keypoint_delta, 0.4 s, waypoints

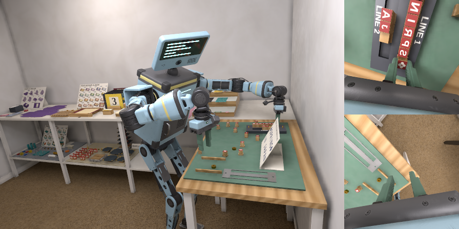R 88 419 900, 0 100 0, -74 1 -67, 36. L 628 579 1474, -10 99 -13, 29 15 95, 19. Base. Camera 633, -3 29 96, 99 11 0

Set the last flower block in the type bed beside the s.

R500500500 L483504489521498504531509539 B500500500
